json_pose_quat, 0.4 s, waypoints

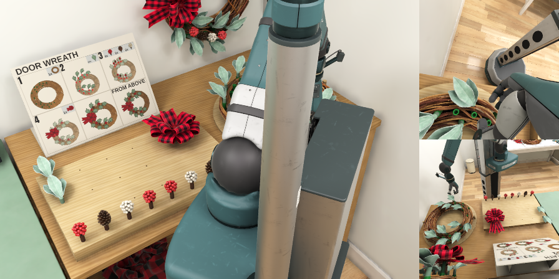R 62 -565 113, 26 -54 -80, -35 72 -60, 23, tips 17 17 110, 18 67 107, 6 43 74. Base. Camera -165 583 940, 34 -69 -64, -91 -42 -3
{"arm": {"position": [0.062, -0.565, 0.113], "rotation": [0.071, -0.214, 0.924, -0.310], "gripper": 0.023, "thumb": [0.017, 0.017, 0.110], "index": [0.018, 0.067, 0.107], "middle": [0.006, 0.043, 0.074]}, "base": [0.000, 0.000, 0.000]}

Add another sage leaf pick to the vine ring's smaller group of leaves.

{"arm": {"position": [0.084, -0.542, 0.128], "rotation": [0.091, -0.264, 0.911, -0.303], "gripper": 0.015, "thumb": [0.017, 0.026, 0.106], "middle": [0.006, 0.043, 0.075]}}
